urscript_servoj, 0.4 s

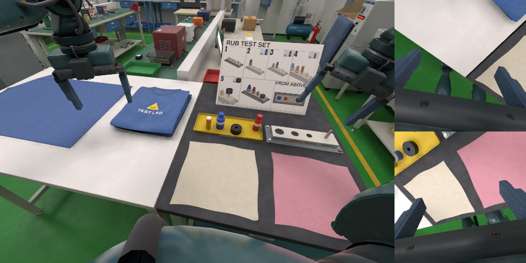R joints 27 105 -15 112 -63 85 -118, 351 -414 1040, 14 21 -97, -67 -69 -25, 110. L joints 108 26 -93 80 -75 98 -125, 510 119 1049, 0 0 -100, 0 -100 0, 110. Torso joints 347. Base. Camera 109 -21 1279, 70 -18 -69, -25 -97 0
servoj([0.4748, 1.8371, -0.2577, 1.9535, -1.1019, 1.4878, -2.0681]) # right
rq_move(0) # right
servoj([1.8879, 0.4625, -1.6207, 1.4026, -1.3044, 1.7080, -2.1898]) # left
rq_move(0) # left
set_torso([0.347])
set_base([0.000, 0.000, 0.0000])

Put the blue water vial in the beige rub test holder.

servoj([0.7988, 1.6220, -0.5696, 1.9156, -1.1863, 1.5688, -1.9364]) # right
servoj([1.8890, 0.4629, -1.6205, 1.4029, -1.3043, 1.7088, -2.1898]) # left
